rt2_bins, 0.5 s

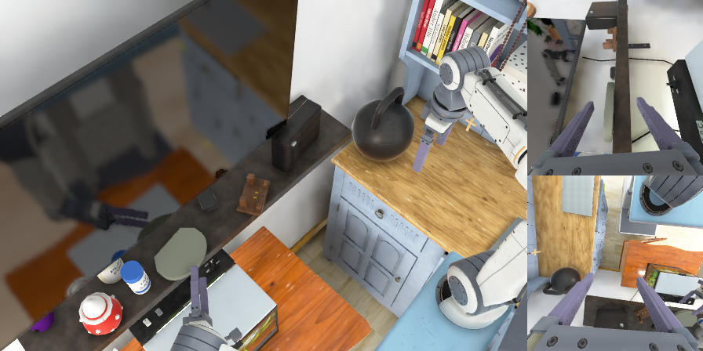R 509 -312 298, 0 0 -100, 0 100 0, 80. L 794 153 -4, 75 -66 6, -2 -10 -99, 80. Camera 330 348 1156, 39 -38 -84, -74 -68 -4

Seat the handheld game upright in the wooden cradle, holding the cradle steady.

0 128 128 128 128 128 128 0 126 134 142 148 122 43 97
